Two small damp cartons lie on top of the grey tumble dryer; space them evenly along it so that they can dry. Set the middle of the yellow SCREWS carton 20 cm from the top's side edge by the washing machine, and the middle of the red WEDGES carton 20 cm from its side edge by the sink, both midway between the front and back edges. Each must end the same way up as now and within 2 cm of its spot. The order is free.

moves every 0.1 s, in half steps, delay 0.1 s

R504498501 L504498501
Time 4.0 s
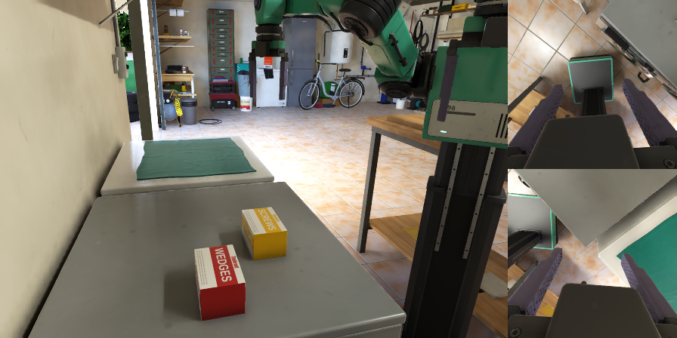C520 R513526479499600500415500552080e559475421 L588522371500600500415500552080e661473360

R502508482500496500500
R500526452500490500500
R497540425500484500500
R496548409500478500500
R496552403500472500500
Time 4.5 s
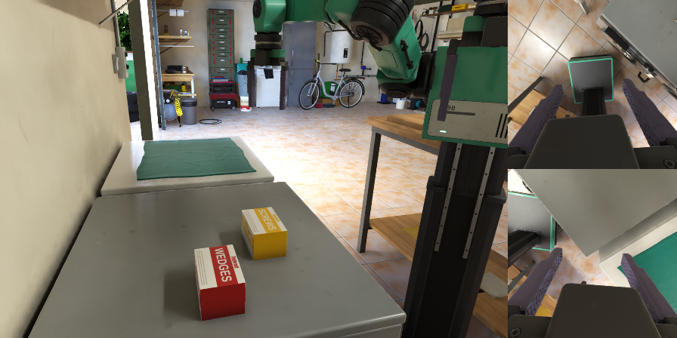C520 R512532467500600500410500544080e563479415 L588521371500600500415500552080e661473360

R498552403498470500500
R498552405498468500500
R496552405498468502500
R494552402498466502500
R497552401498466500500e533526480
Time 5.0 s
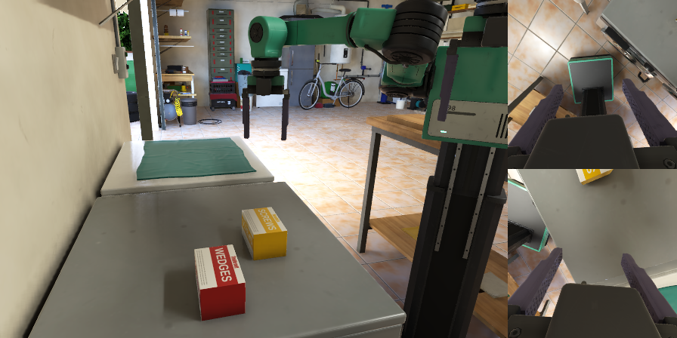C520 R511547441500600500401500517080e575487404 L588521371500600500415500552080e661473360

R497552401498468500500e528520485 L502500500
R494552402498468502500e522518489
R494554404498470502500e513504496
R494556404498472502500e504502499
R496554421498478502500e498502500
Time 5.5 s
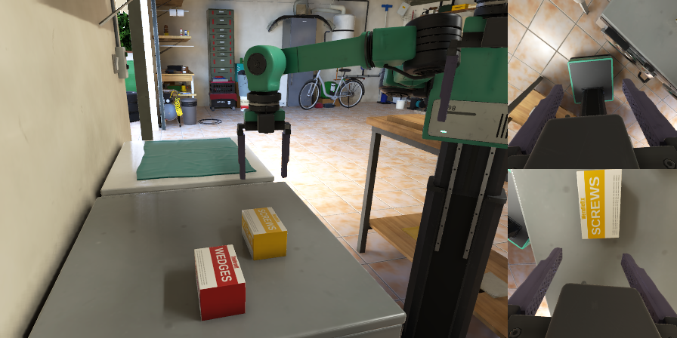C520 R509562414501600500401501488080e581492401 L588522371500600500415500552080e661473360

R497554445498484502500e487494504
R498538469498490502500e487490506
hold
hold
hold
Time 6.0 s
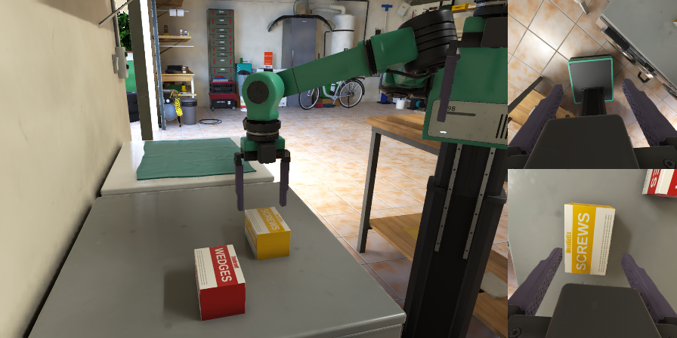C520 R508573404500600500403500477080e580492401 L588522371500600500415500552080e661473360

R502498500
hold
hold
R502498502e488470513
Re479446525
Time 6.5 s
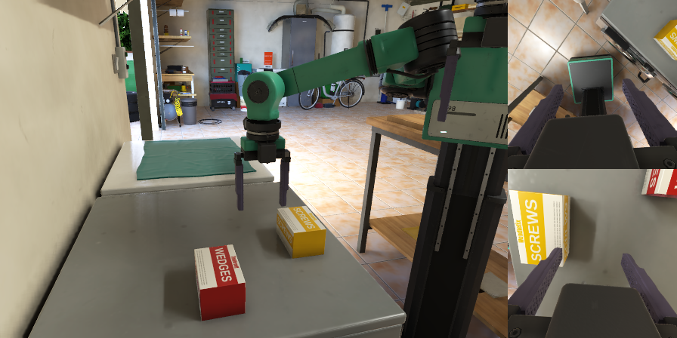C520 R508573404500600500403500478080e580492401 L588522371500600500415500552080e661473360

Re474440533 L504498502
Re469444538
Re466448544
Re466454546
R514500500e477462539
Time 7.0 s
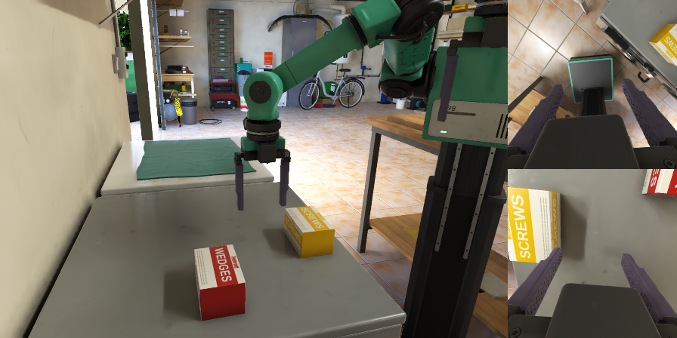C520 R508573404500600500403500478080e573476411 L588522371500600500415500552080e661473360

R545510498e506472519
R567518496e530480502
R573518497
R559514497
R530508500
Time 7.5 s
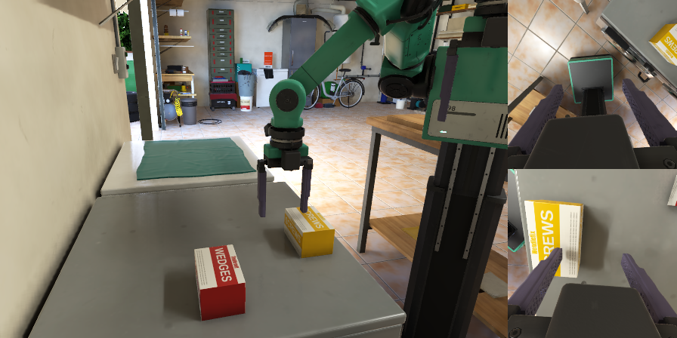C520 R521576403500600500403500478080e576468416 L588522371500600500415500552080e661473360

hold
hold
R502498502
R512498504
R533498506
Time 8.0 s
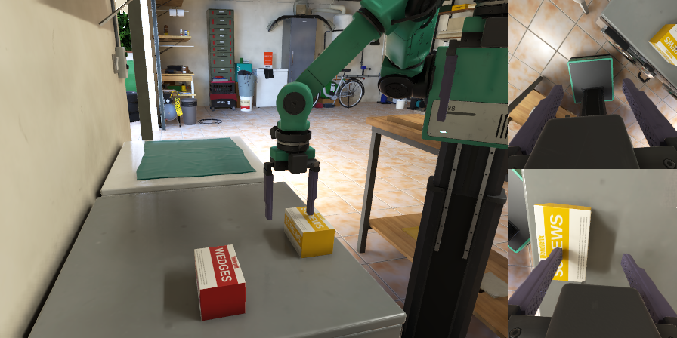C520 R523577403500600500403500478080e578468415 L588522371501600500415500552080e661473360

R548498506
R550498506
R537498507
R520498505
hold
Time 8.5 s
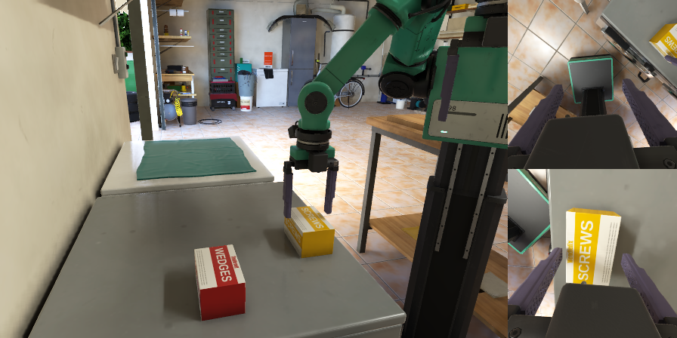C520 R533577405500600500402500478080e584464417 L588522371500600500415500552080e661473360

hold
hold
hold
hold
R506496503
hold
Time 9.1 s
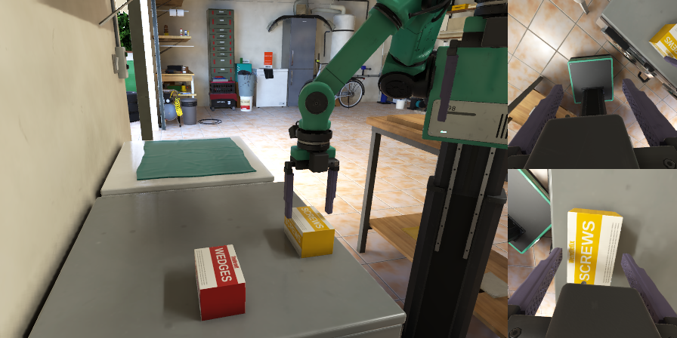C520 R533577405500600500402500478080e584464417 L588522371500600500415500552080e661473360

hold
R502498500
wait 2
R502502500
R500508500
R500510500
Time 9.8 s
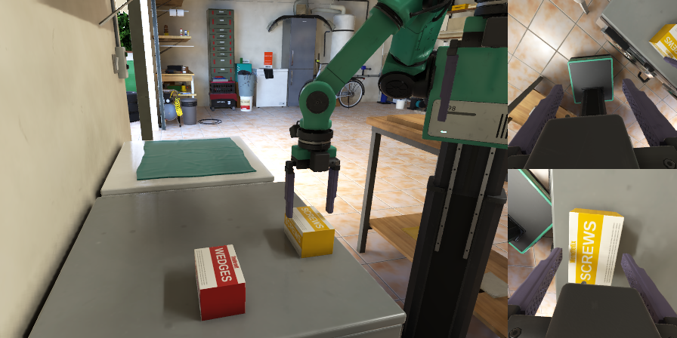C520 R534577405500600500402500478080e584464417 L588522371500600500415500552080e661473360

R500510500e500512488
R502510500e502514484
R502510500e502512488
R502510502e499512490
R502510502e501512490
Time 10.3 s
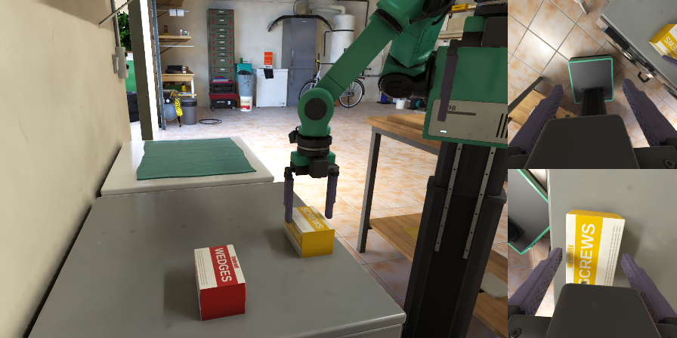C520 R533581404500600500403500478080e584466415 L588522371500600500415500552080e661473360

R502508502e501512490
R502510500e499512490
R502510500e499512490
R502510500e499512490
R504510502e499512490
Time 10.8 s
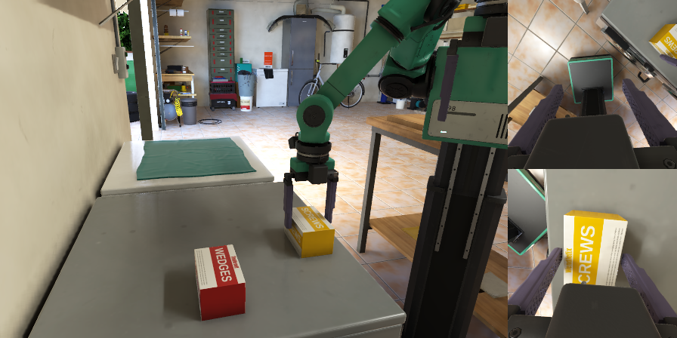C520 R533584404500600500402500478080e584469412 L588522371500600500415500552080e661473360

R504510502e499512490
R502510500e499512490
R502510500e499512492
R502508500e499512492
R502504502
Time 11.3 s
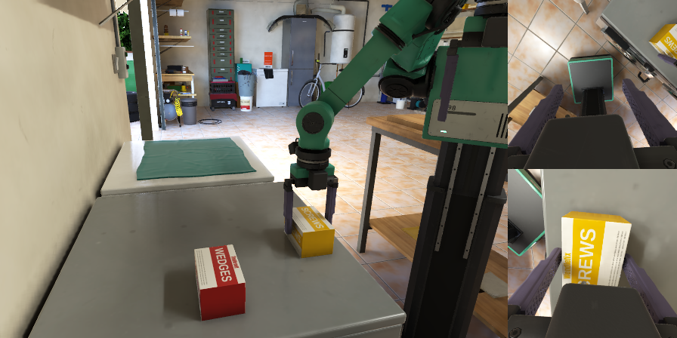C520 R533587404500600500402500478080e584472410 L588522371500600500415500552080e661473360

hold
hold
R502498500500500500497
hold
R502500502500500500497
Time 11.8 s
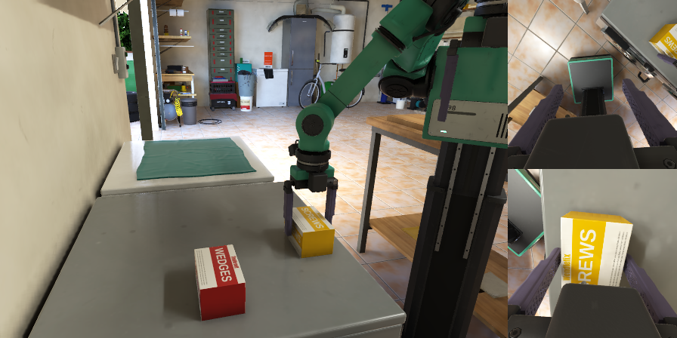C520 R533588405500600500403500478080e584472409 L588522371500600500415500552080e661473360

hold
R502498502500500500497
hold
R502498500500500500497
hold
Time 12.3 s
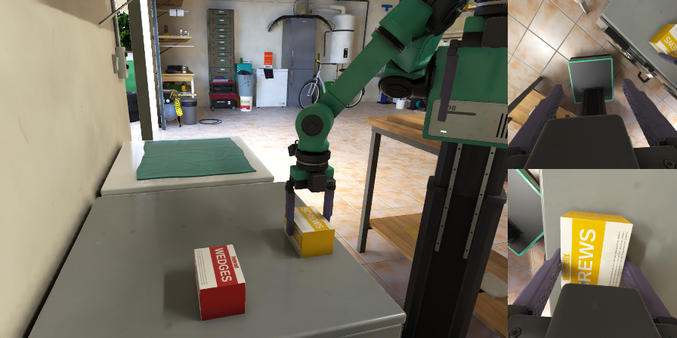C520 R533588405500600500402500478071e584473409 L588522371500600500415500552080e661473360

hold
hold
R491468505e503486510
R474442513500500500497
R444450527
R416472540
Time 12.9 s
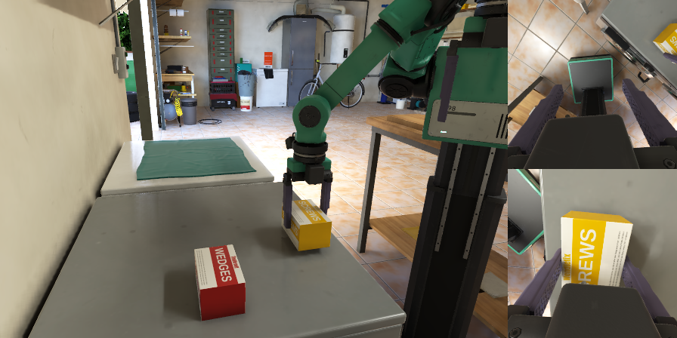C520 R532584405500600500403500478069e584470411 L588522371500600500415500552080e661473360

R401488548
R397496549
R399498550
R403496548
R403494548
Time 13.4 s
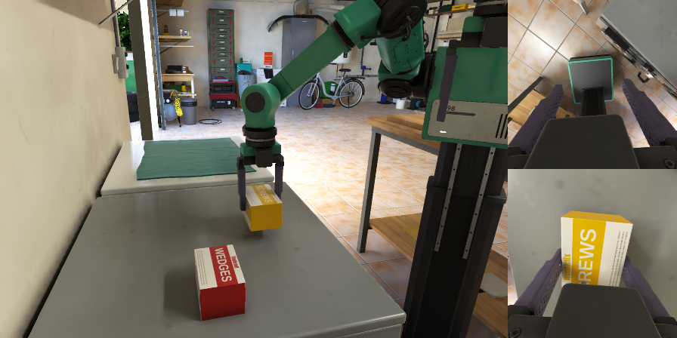C520 R508579416501600500403501478069e566476415 L588522371500600500415500552080e661473360

R401496546
R401500546e425552547
R406506542e433558554
R431522532e450558544
R461536517e466552530
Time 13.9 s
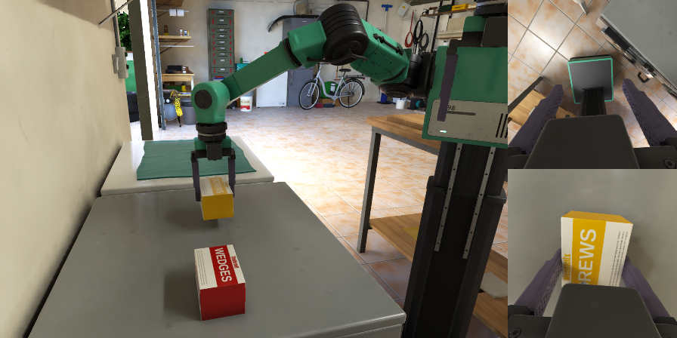C520 R479580430501600500403501478069e546489426 L588522371500600500415500552080e661473360

R485524504
hold
R504496499
hold
R502496500500500502500
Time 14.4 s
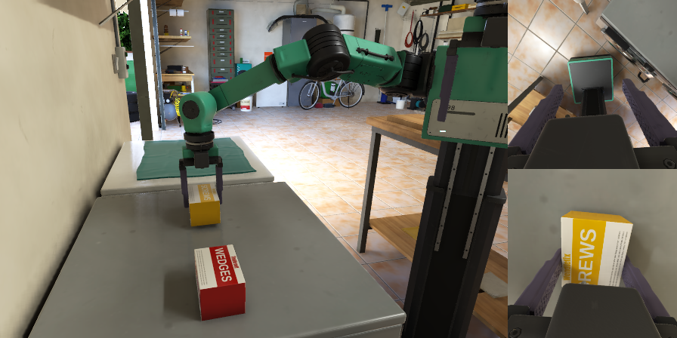C520 R473585432501600500403501478069e542496430 L588522371500600500415500552080e661472360

R502502500
R504506501
R506508501
R506506501500500500511
R504502501
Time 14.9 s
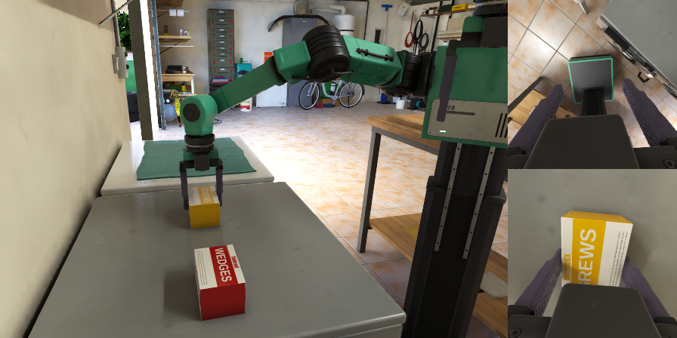C520 R473587432500600500403500478069e542497430 L588522371501600500415500552080e661472360

hold
R504498501
hold
hold
hold
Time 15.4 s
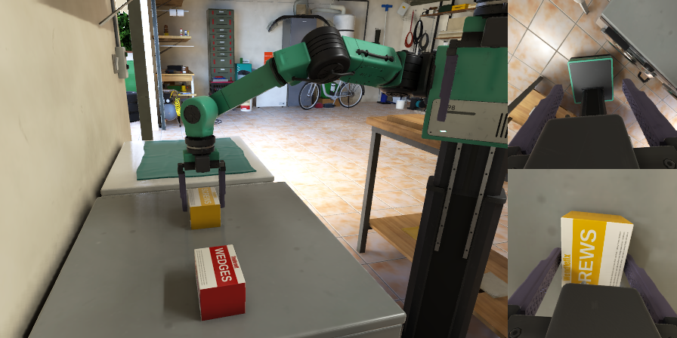C520 R473588432500600500403500478080e542497430 L588522371500600500415500552080e661472360

R504462501
R504428497498500500500
R510418473490500499500
R517426446482500496500
R523454416477500493500
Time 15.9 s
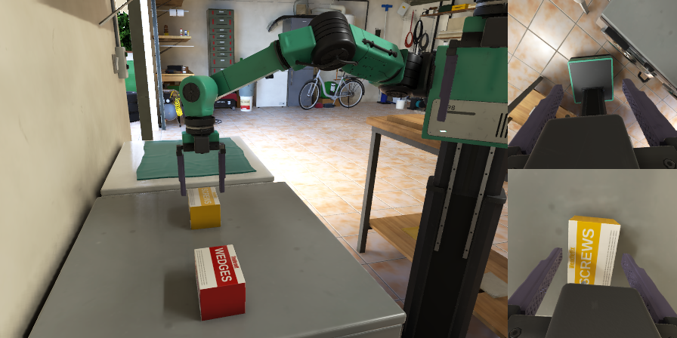C520 R474574428500600495403499478080e544490429 L588522371501600500415500552080e661472360

R526484394473500492500
R525500384469500492500
R527502382467498492500
R529498383465498493500
R531498385465500493500e503528478
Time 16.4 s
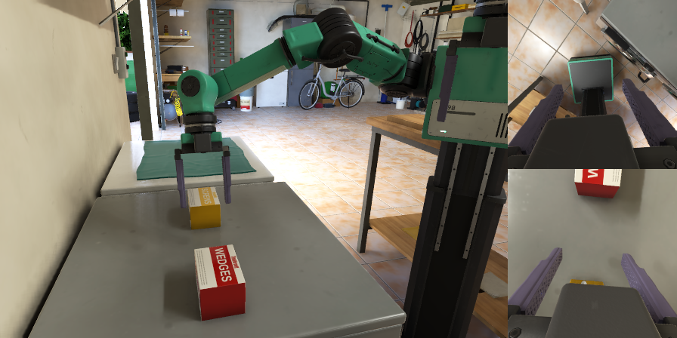C520 R480571399508595469403500477080e546489428 L588522371501600500415500552080e661472360

R529502385467500492500e510548469
R526510388470500494500e506558467
R522520410476500495500e510560473
R518526436484500496500e506556483
R512518467490500499500e501538490
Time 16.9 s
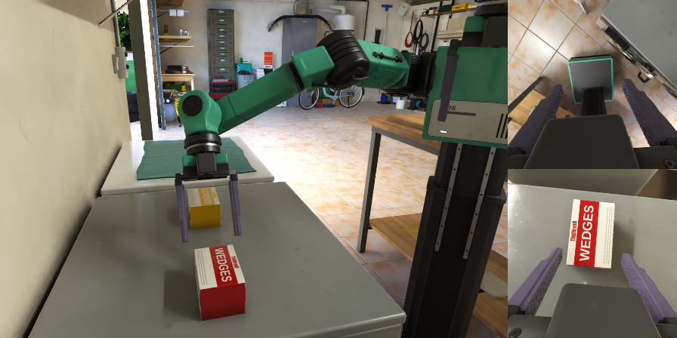C520 R486574371513584447403500476080e548499421 L588522371500600500415500552080e661473360

Re498514498
hold
hold
hold
hold
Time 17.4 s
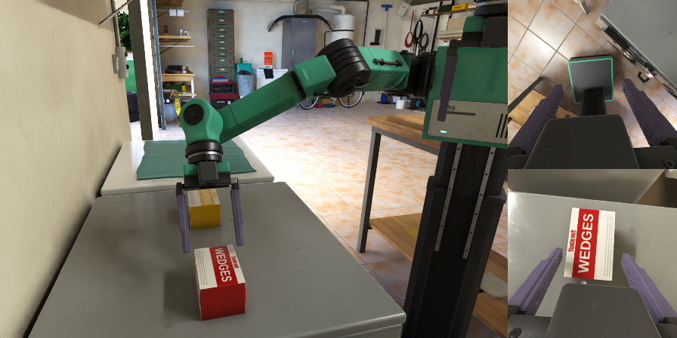C520 R487576369514582444403500476080e548503419 L588522371500600500415500552080e661473360

R504500501
R506502497
R507504495
R507506493e507516495
R509506493e507520491
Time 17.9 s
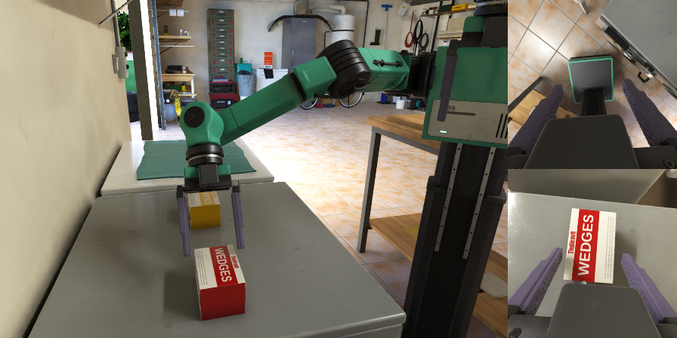C520 R487577368513582444403500477080e548504419 L588522371500600500415500552080e661473360

R509506493
R507504495
R505504495500502500500
R505506495
R505506495
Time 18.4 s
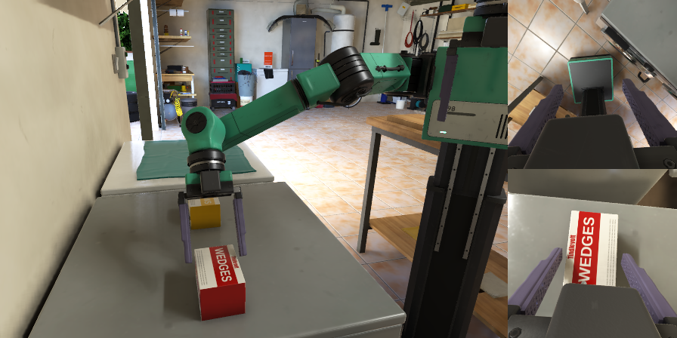C520 R488579366513582444403500477080e549507417 L588522371500600500415500552080e661473360

R505508495
R505508495
R505506495
R504506497
R506506497
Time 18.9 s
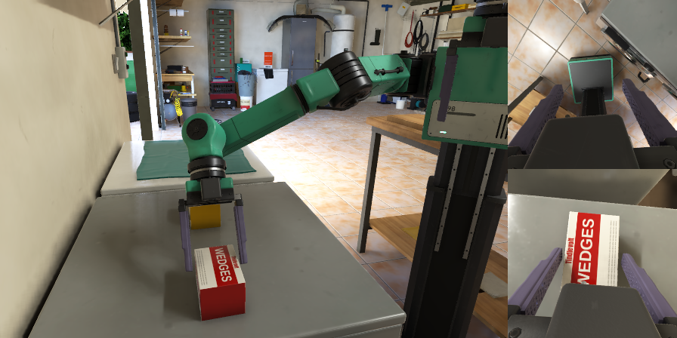C520 R488582364513582444403500477080e549509418 L588522371500600500415500552080e661473360

R507506495
R507506493
R505506495
R504506497
R504508497e502522502
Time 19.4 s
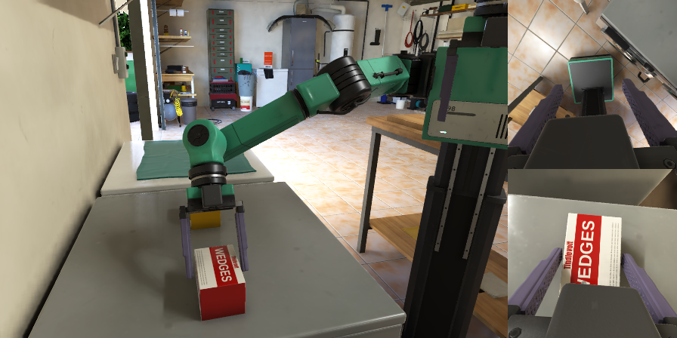C520 R489584362513582444403500477080e549511418 L588522371500600500415500552080e661473360

R505506495
R507506495
hold
hold
R504496502500500500497
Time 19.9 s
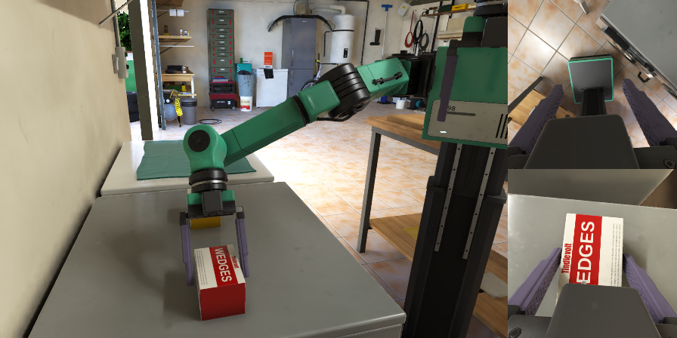C520 R489586361513582444403500477080e549514418 L588522371500600500415500552080e661473360

hold
hold
hold
R504498501500500502497
hold
